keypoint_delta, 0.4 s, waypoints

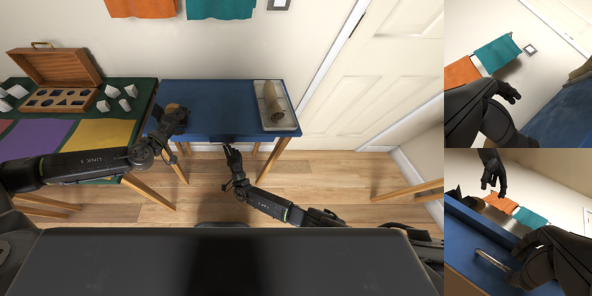R 19 584 354, -33 20 92, -7 -98 19, 23, tips 13 24 104, 19 59 105, 5 59 104, -8 34 55, -18 33 50. L -139 422 378, 33 64 69, -28 77 -58, 66, tips 12 0 104, 20 -78 106, 5 -79 105, -8 -34 55, -18 -32 50. Base. Head 0 58. Camera 1313, 0 85 53, 100 0 0

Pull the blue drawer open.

R482507543505494505506485502t500496501i501500500m500500501r500500501l500500501 L500500500498504498501497503t500500500i499499500m500500500r500500500l500500500 B500500500
